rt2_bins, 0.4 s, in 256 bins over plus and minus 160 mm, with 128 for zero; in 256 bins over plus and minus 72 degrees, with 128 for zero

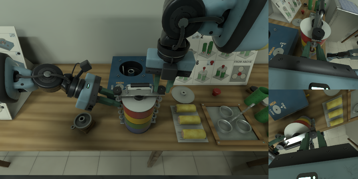R 433 -87 1034, 0 0 -100, -14 -99 0, 26. L 430 60 972, 1 -86 -51, -100 -1 -1, 21. Base. Head 0 50. Camera 183 0 1325, 64 0 -77, 0 -100 0

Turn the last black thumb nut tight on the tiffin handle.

0 128 128 128 128 128 126 172 128 128 128 128 128 128 148 128 128 128 128 128
